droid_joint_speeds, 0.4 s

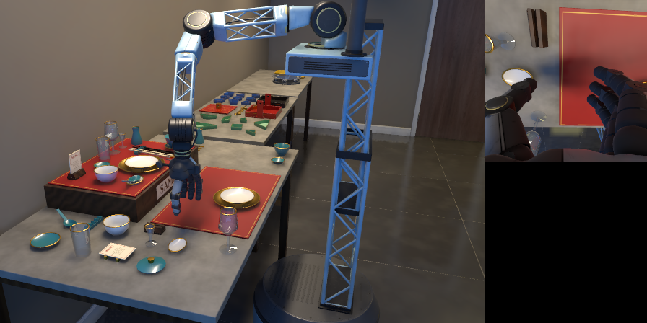R joints -11 92 49 93 85 -50 18, 482 467 109, 0 -2 -100, -2 -100 2, 98, tips 0 -67 176, 30 57 179, 0 55 178, -30 55 178. Torso joints 897. Base. Camera -96 1778 826, 25 -90 -37, -96 -27 2

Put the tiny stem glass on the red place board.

[-0.36, 0.15, 0.23, -0.84, 0.42, -0.22, -0.89, 0.43, 0.000, 0.011, 0.000, 0.000, 0.000, 0.000, 0.000, -0.004, 0.000, 0.000, -0.002, -0.001, 0.002, 0.000, 0.000, 0.000]
